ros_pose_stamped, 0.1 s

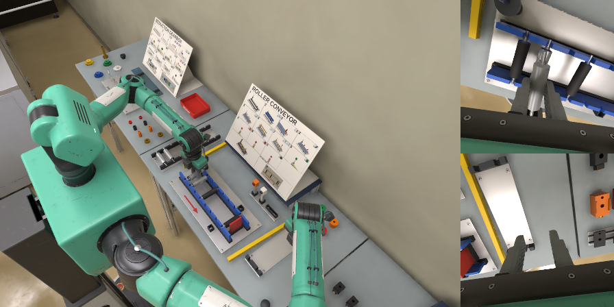R 517 -378 178, -1 -1 -100, -8 -100 1, 36. L 434 124 119, -1 1 -100, 15 -99 -1, 21. Base. Camera 79 -618 1217, 37 52 -77, 80 -60 -1
right_pose: {position: {x: 0.5175, y: -0.3784, z: 0.1784}, orientation: {x: 0.999, y: -0.041, z: -0.007, w: 0.005}}
right_gripper: {position: 0.0359}
left_pose: {position: {x: 0.4340, y: 0.1243, z: 0.1191}, orientation: {x: -0.997, y: -0.076, z: 0.003, w: 0.003}}
left_gripper: {position: 0.0208}
base: {forward: 0.0000, left: 0.0000, turn_left: 0.000}

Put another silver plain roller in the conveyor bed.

right_pose: {position: {x: 0.5175, y: -0.3789, z: 0.1781}, orientation: {x: 0.999, y: -0.041, z: -0.006, w: 0.005}}
left_pose: {position: {x: 0.4405, y: 0.0888, z: 0.1071}, orientation: {x: -1.000, y: -0.002, z: 0.003, w: -0.002}}
left_gripper: {position: 0.0000}
